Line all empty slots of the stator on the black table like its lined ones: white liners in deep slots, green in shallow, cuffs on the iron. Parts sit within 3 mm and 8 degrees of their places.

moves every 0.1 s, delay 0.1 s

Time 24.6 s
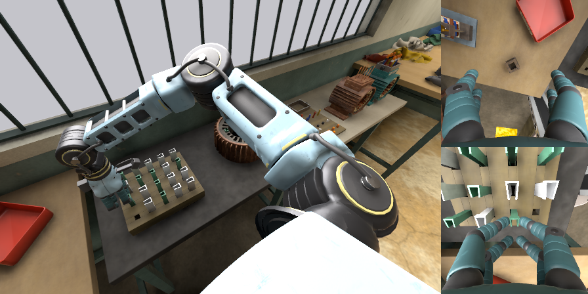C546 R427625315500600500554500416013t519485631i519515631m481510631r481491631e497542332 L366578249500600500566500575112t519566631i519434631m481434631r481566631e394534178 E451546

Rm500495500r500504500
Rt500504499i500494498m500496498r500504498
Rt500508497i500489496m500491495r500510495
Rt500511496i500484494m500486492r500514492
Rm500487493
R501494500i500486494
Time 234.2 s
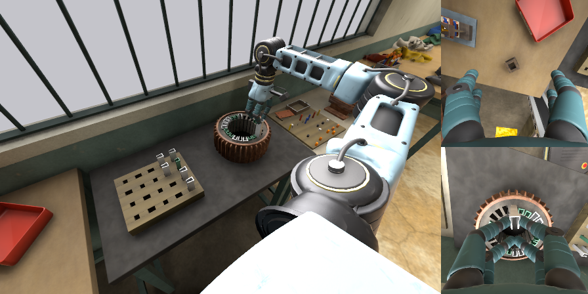C546 R533604385498600497432496427010t518488630i519514631m481505630r481494630e582551327 L365578249500600500566500575112t519566631i519434631m481434631r481566631e393533178 E451546

hold
R500504499
R500508498
R500517498
R500524499
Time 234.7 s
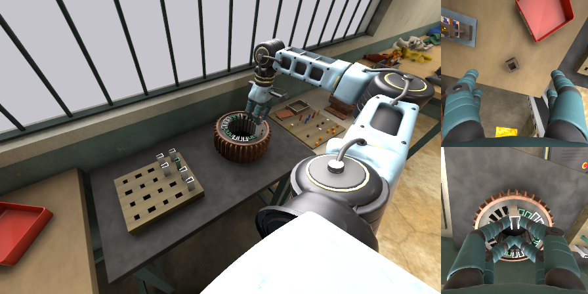C546 R533605385498600497432496427010t518488630i519514631m481505630r481494630e582551327 L365578249500600500566500575112t519566631i519434631m481434631r481566631e393533178 E451546

R500530499
R500531499
R501526499
R501519499
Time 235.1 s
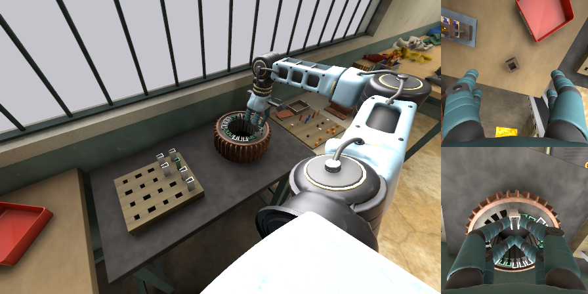C546 R533614385498600497432496427010t518488630i519514631m481505630r481494630e582551327 L365578249500600500566500575112t519566631i519434631m481434631r481566631e393533178 E451546

hold
R500505499
hold
hold
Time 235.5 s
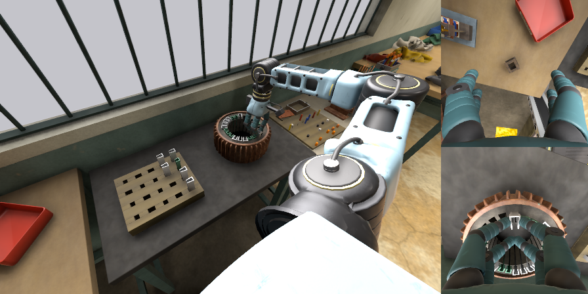C546 R533618385498600497432496427010t518488630i519514631m481505630r481494630e582552327 L365578249500600500566500575112t519566631i519434631m481434631r481566631e393533178 E451546

hold
Rt500504499i500492497m500493497r500506497
Rt500501500i500501500m500501500r500501500
Rt500498500i500502500m500502500r500498500
Rt500496500i500504500m500504500r500496500
Rt500492500i500507500m500511500r500489500
Rt500493500i500506500m500511500r500489500
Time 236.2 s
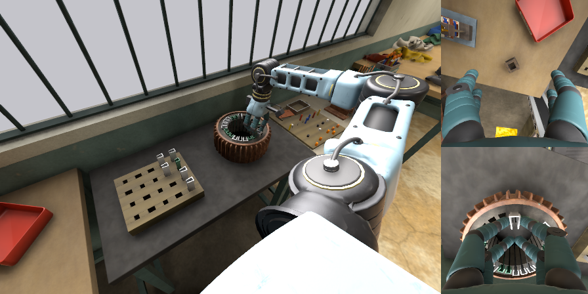C546 R533618385498600497432496427016t518484631i519517631m481509631r481491631e582552327 L365578249500600500566500575112t519566631i519434631m481434631r481566631e393533178 E451546

Rt500497500i500502500
hold
R500494499t500501500m500502500r500498500
R500485499i500499500
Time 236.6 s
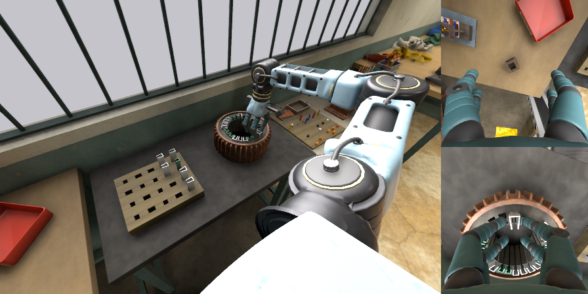C546 R533618385498600497432496427025t518480631i519521631m481519631r481481631e582552327 L365578249500600500566500575112t519566631i519434631m481434631r481566631e393533178 E451546

R503481499502499498500
R509484500505499496500
R512491502507499494500
R513497503508499494500
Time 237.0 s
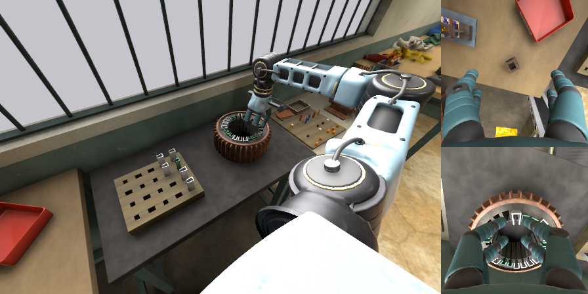C546 R535613385500600500433500426023t518480631i519520631m481519631r481481631e583551326 L365578249500600500566500575112t519566631i519434631m481434631r481566631e393533178 E451546

R510503502506499495500
R506510501
R503515499
R501516499
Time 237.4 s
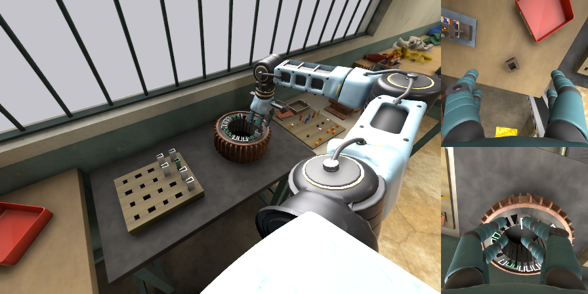C546 R538615386505600506434508426023t518480631i519520631m481519631r481481631e584550325 L365578249500600500566500575112t519566631i519434631m481434631r481566631e393533178 E451546

R501513499
hold
hold
hold
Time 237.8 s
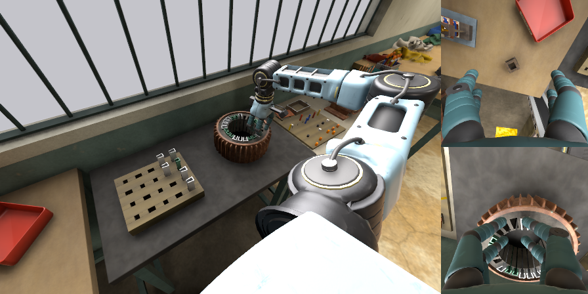C546 R538618386506600506434508426023t518480631i519519631m481519631r481481631e584550325 L365578249500600500566500575112t519566631i519434631m481434631r481566631e393533178 E451546

R500491499
R499481499500499500500i500501501
R492476496500495500500
R484479491500490499500
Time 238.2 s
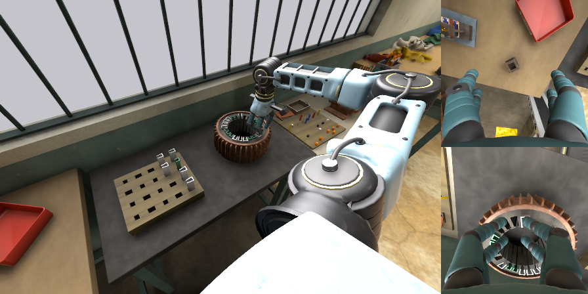C546 R538615386506600506434508425024t518480631i519520631m481519631r481481631e584550325 L365578249500600500566500575112t519566631i519434631m481434631r481566631e393533178 E451546

R471487485499484499500
R457494479498478499500
R442498473497474500500
R431499467497471500500
